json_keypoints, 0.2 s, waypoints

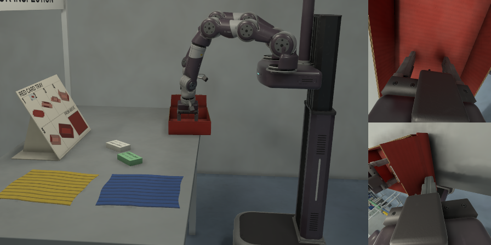R 490 -149 81, -6 46 -89, 10 -88 -46, 0. L 475 44 18, 3 -26 -96, -99 -12 0, 70. Base. Camera 266 2083 580, 11 -96 -26, -99 -11 1
{"right": {"points": [496.5, -203.5, 187.6, 488.6, -140.0, 85.6, 490.7, -157.7, 76.4]}, "left": {"points": [471.5, 75.6, 133.6, 430.5, 38.9, 17.8, 520.1, 49.5, 17.9]}, "base": [0.0, 0.0, 0.000]}

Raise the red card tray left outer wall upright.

{"right": {"points": [494.3, -179.1, 203.1, 487.0, -124.6, 96.0, 489.3, -142.9, 88.4]}, "left": {"points": [471.5, 76.9, 125.4, 430.6, 38.9, 10.0, 520.1, 49.6, 9.9]}, "base": [-0.7, 0.0, 0.000]}
